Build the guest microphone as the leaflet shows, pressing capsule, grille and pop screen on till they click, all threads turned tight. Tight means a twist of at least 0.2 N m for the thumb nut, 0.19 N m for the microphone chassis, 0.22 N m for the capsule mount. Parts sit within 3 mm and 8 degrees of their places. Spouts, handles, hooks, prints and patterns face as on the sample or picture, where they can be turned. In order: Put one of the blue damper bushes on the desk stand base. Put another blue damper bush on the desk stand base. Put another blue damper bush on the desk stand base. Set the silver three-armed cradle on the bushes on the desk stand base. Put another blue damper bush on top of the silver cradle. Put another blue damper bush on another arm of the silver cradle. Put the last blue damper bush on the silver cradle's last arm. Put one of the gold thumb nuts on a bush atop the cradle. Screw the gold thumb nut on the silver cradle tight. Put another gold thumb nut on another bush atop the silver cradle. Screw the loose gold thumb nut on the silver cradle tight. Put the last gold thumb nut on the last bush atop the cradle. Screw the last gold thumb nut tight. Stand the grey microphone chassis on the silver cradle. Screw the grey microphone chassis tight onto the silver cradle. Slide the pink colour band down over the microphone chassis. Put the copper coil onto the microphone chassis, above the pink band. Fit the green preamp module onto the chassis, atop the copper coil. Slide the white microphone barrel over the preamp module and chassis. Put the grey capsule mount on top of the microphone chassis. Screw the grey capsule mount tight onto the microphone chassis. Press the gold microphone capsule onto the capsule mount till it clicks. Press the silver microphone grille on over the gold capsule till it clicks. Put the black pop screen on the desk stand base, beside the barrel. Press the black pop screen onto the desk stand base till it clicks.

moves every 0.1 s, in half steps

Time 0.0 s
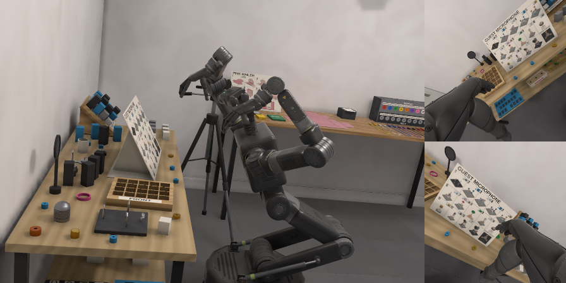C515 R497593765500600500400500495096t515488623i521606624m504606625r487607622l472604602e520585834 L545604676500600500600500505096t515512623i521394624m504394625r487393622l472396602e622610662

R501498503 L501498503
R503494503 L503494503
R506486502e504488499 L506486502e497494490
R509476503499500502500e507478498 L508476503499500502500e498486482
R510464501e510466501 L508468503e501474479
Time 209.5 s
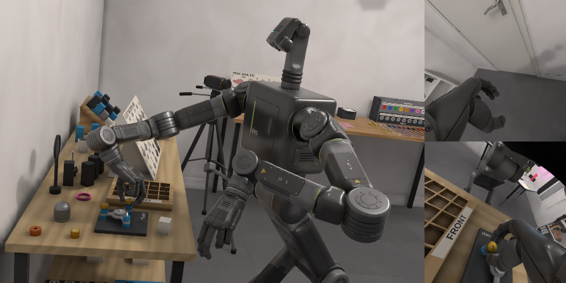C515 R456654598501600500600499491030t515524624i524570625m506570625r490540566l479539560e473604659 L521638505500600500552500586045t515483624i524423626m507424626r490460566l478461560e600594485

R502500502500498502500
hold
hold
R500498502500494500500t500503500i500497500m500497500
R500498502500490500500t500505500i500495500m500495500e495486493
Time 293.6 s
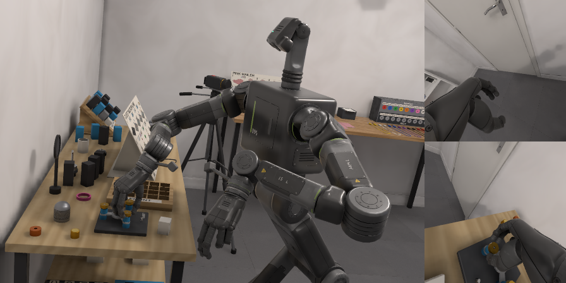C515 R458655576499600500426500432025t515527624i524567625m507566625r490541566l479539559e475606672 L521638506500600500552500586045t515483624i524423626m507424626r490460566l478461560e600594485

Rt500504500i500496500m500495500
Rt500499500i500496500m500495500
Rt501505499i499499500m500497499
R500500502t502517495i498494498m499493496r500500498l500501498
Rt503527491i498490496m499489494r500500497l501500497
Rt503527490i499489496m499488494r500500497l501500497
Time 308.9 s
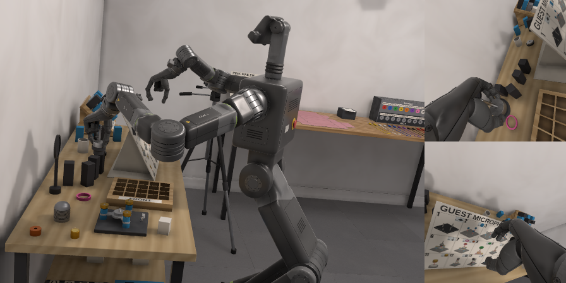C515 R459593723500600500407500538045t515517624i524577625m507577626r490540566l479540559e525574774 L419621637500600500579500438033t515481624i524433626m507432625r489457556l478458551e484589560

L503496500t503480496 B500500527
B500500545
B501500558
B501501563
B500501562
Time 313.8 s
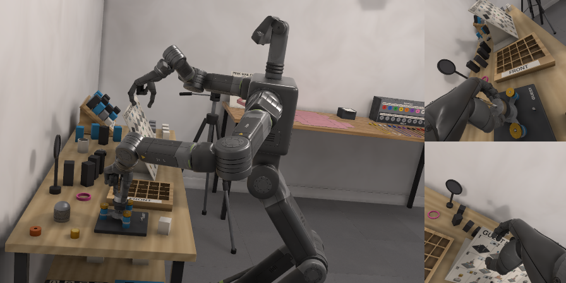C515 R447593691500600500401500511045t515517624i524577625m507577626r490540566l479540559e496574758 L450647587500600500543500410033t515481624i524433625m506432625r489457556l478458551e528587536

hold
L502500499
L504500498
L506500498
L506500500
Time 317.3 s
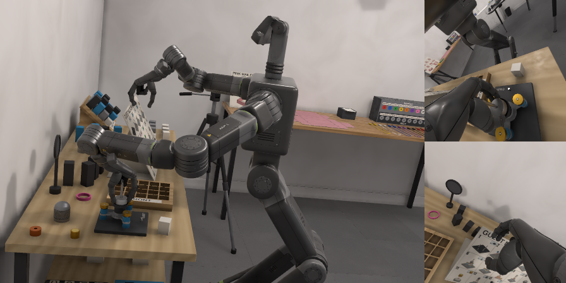C515 R447593691500600500401500511045t515517624i524577625m507577626r490540566l479540559e497574759 L451649587500600501418501442033t516481624i524434625m506433625r489457556l478458551e501596555

L502500504500486500500t500501500i500499500m500499500
L502500504500468500500t500501500i500499500m500499500
L501500502500450500500t500501500i499498500m500498500
L500498500498424501500t501501500i499498500m500497500
L500498500498402501500t501504500i500493500m500493500r500501502l500501501e567484443
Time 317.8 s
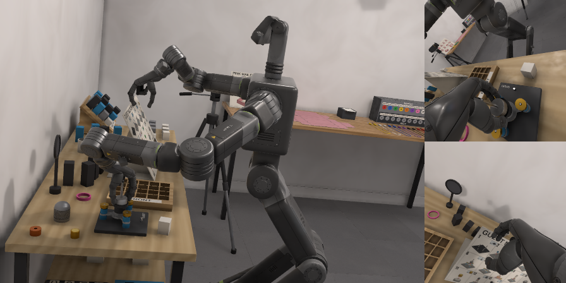C515 R447593691500600500401500511045t515517624i524577625m507577626r490540566l479540559e497574759 L451649587500600500444500417039t516484624i523431626m506430625r489457556l478458551e507596550

L503496501500390500500t500503500i500492500m500493500r501503503
L503496501501388502500t499500500r500502506l500501504
L501496502501388502500t499497500i500498500l501503504
L501496502501392502500r500500503l501502505
L501496502501402502500t499498500r500500502l501501504
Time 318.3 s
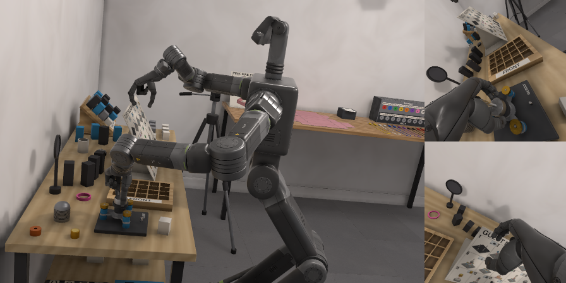C515 R447593691500600500401500511045t515517624i524577625m507577626r490540566l479540559e497574759 L450649587501600499537499407046t516485624i524423626m506423625r490460562l478461556e527587536

L501496502501416502500r500500502
L501496502501426502500r500500502l501500502
L501496502501432502500r500500502
L503498503500436500500r500500502l500500501
L503498503500434500500
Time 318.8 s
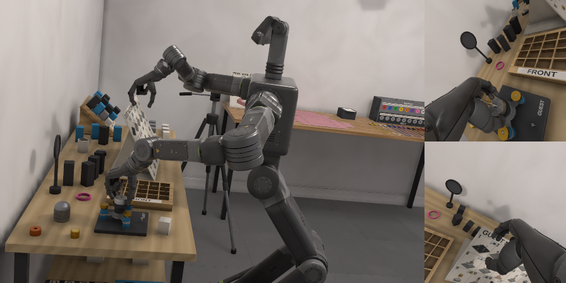C515 R447593691500600500401500511045t515517624i524577625m507577626r490540566l479540559e497574759 L450649587500600499584500445045t515484624i524423626m506423625r490460565l479461559e533579533

L503498501500430500500
L500496500501422502500
L498496501500408500500
L498496501500398500500e459562526
L499496503500408500500
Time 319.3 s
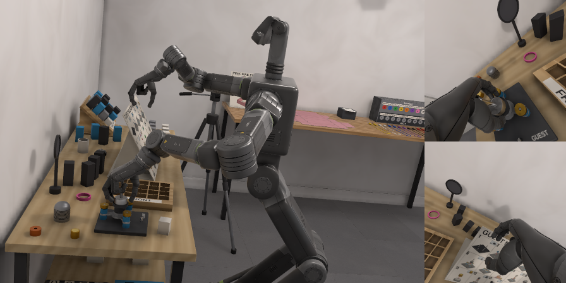C515 R447593691500600500401500511045t515517624i524577625m507577626r490540566l479540559e496574758 L451649587501600500598499521045t515484624i524423626m506423625r490460566l478461559e529587535

L500496500498430501500
L503498501498460501500
L503498501
hold
hold
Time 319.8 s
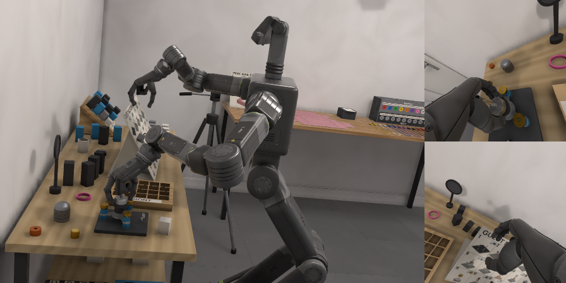C515 R447593691500600500401500511045t515517624i524577625m507577626r490540566l479540559e496574758 L450648587500600500586500552045t515484624i524423626m506423625r490460566l478461559e524595540

hold
hold
L501498502500494500500t500495500i500505500m500504500
L501498502500490500500
L503498501500492500500t500495500i500506500m500504501
L503496501500496500500t500496500i500504500m500504500
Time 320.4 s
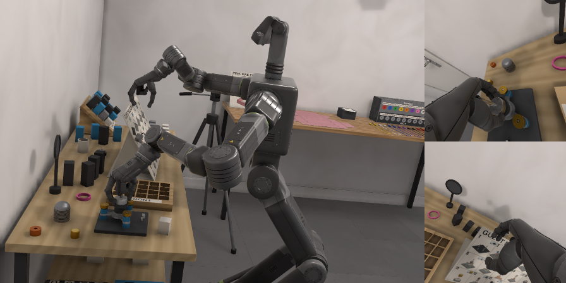C515 R447593691500600500401500511045t515517624i524577625m507577626r490540566l479540559e496574758 L450648587500600500583500556037t515479624i524428626m506427626r490460566l478461559e523596540

Lt500501500i500501500m499500500
L503498501500504500500t501493499i499505499m500503499r500500499l501500499
L503498501500522500500t501484497i499508498m500507498r500500497l501500497
L503498501500546500500t502478494i499511497m500510497
L502498504500576500500r500500497l501500497
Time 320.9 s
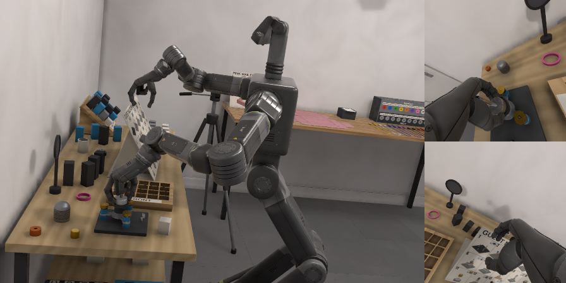C515 R447593691500600500401500511045t515517624i524577625m507577626r490540566l479540559e496574758 L450649587500600500593500536033t516477624i524429625m506428625r490460563l479461557e526592538

L502496504500598500500t501479494i499512497m500510497r500500497l501499497
L503496503500598500500
L503498503501588502500r500500497l500500498
L502496504503578501500l500500498
L502496504503572501500r500499497
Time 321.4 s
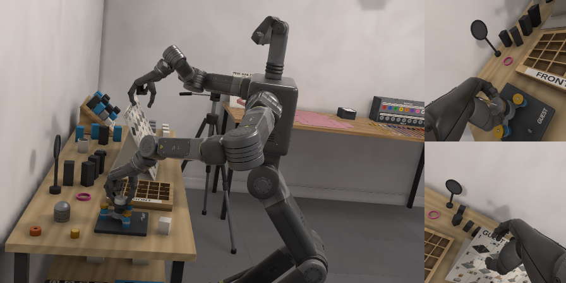C515 R447593691500600500401500511045t515517624i524577625m507577626r490540566l479540559e497574759 L450649587501600500592499460033t515477624i524430625m506429625r490460559l479460553e533579533

L502496504501568502500
L502496504501566502500l500499499
L502496504500570500500
L502496504500576500500r500499499l500499499
L502496504500588500500
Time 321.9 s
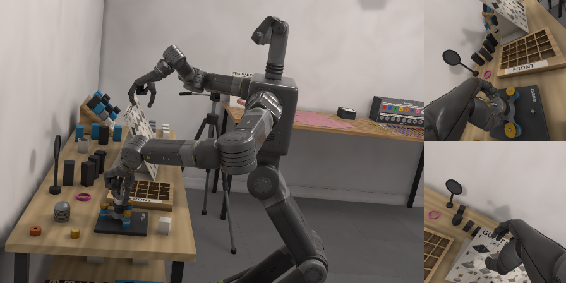C515 R447593691500600500401500511045t515517624i524577625m507577626r490540566l479540559e497574759 L450649586500600500557500417033t515478624i524430625m506429625r490459557l478459552e530583534

L502496506500602500500
L502496506500612500500r499499499l500499499e426552546
L502496506500614500500
L502496506500616500500
L504496505500612500500
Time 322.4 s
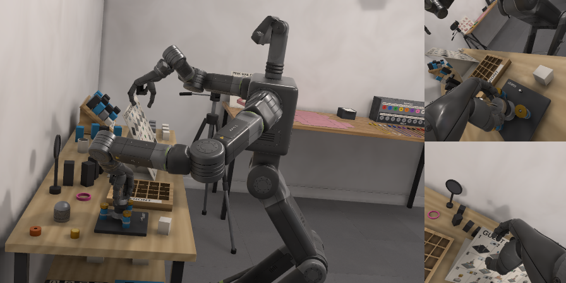C515 R447593691500600501401500511045t515517624i524577625m507577626r490540566l479540559e497574759 L450649586499600501457500410033t516478624i524431625m506430625r490458556l478458551e512595546

L504496505500596500500
L504496505497574499500
L504496505497544499500t498477494r500499500
hold
hold
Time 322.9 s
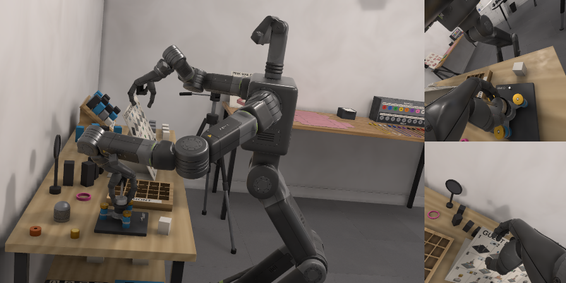C515 R447593691500600501401500511045t515517624i524577625m507577626r490540566l479540559e497573759 L451649586500600501422500437033t516479624i524431625m506430625r490457556l478458551e502596555

L504496505500496500500t498481495i498509498m500507498
L504496505500486500500t500492498i499504499m500503499
L502496506498470501500t501500500i500499500m500499500
L502496506497450499500t501501500e528492473
L503498503499424498500t501501500i500498500m500498500
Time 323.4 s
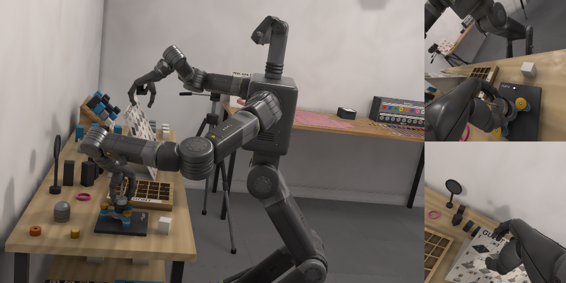C515 R447593691500600500401500511045t515517624i524577625m507577626r490540566l479540559e497574759 L450649587500600500441500419038t516483624i524430625m507429625r490457556l478458551e505596552

L504498498500402500500t501500500i500497500m500497500
L506498498500392500500t501501500i500495500m500495500
L504498498500386500500t500501500i500495500r500500503l500501501
L502498499500388500500m500497500r500501504l501502505
L501498502500392500500t499500500r500502507l500501504
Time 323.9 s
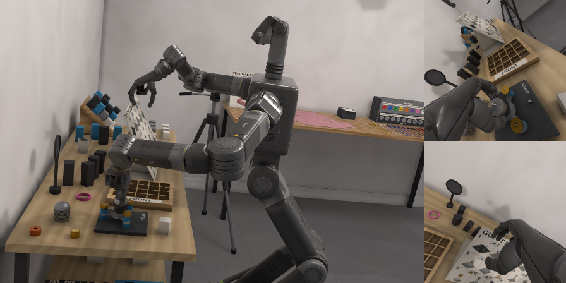C515 R448593691500600500401500511045t515517624i524577625m507577626r490540566l479540559e497574759 L450649587500600500532500405045t516484624i524424625m507424625r490458559l478460554e524589538

L501498502500404500500t499499500r500501504l501501506
L503498501500416500500i499500500r500499503
L503496501499428503500r500500502l501501503
L503498503501434502500r500500502
L503498503500434500500l500500501
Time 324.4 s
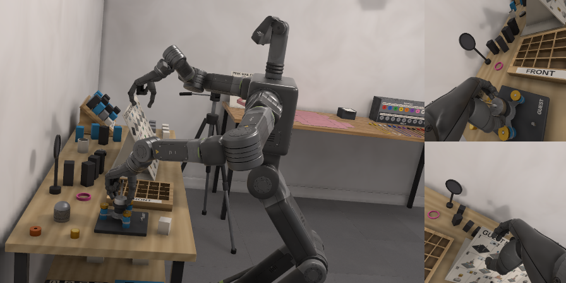C515 R447593691500600500401500511045t515517624i524577625m507577626r490540566l479540559e497574759 L450649587500600500585500447045t515483624i523424625m507423625r490459565l479461559e533579533

L503498501500434500500r500501501l500500501
L501498502500428500500
L501496502500422500500r500501501
L500496500500408500500e472542516
L498496501498398501500
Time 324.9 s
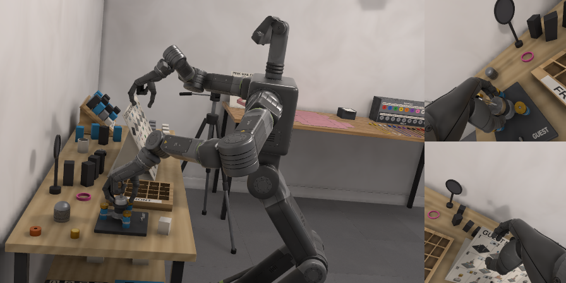C515 R447593691500600500401500511045t515517624i524577625m507577626r490540566l479540559e497574759 L451649587501600500600499507045t515483624i523424625m507423625r490460566l478461560e531584534

L498496501498408501500
L501498502498430501500
L503498501500458500500
L503498501
hold
